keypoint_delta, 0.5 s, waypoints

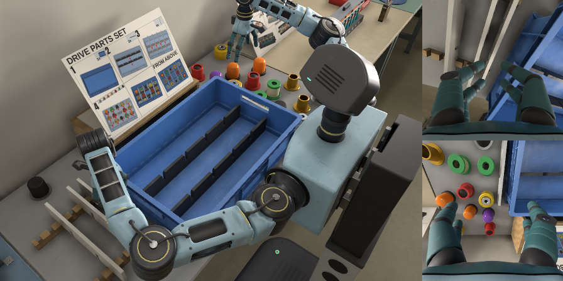R 116 762 1191, 0 100 0, -62 0 -79, 112, tips 19 -66 131, 19 66 131, -19 66 131, -19 -66 131. L -280 850 584, 2 100 1, 29 -2 96, 26, tips 19 21 131, 19 -21 131, -19 -21 131, -19 21 131. Base. Camera 1021, 0 73 68, 100 0 0

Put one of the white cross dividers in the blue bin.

R500500500t500500500i500500500m500500500r500500500 L406544435513501492479499500t500500500i500500500m500500500r500500500 B500500500
